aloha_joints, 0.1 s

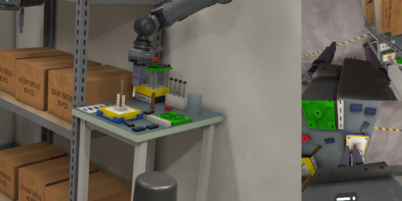R joints -11 38 -39 101 -53 -55 49, 185 -199 923, -8 8 -99, -72 69 12, 11. L joints -3 -9 18 107 -34 -103 15, 392 279 1073, 0 0 -100, 0 -100 0, 94. Torso joints 736. Base. Camera -1610 218 1339, 94 -25 -25, -24 -97 8
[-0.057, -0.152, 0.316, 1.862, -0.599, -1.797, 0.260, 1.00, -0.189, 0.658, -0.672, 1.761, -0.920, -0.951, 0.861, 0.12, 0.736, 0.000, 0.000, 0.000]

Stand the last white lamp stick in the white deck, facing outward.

[-0.056, -0.153, 0.318, 1.861, -0.599, -1.798, 0.258, 1.00, -0.040, 0.608, -0.790, 1.656, -1.029, -0.949, 0.627, 0.07, 0.736, 0.000, 0.000, 0.000]
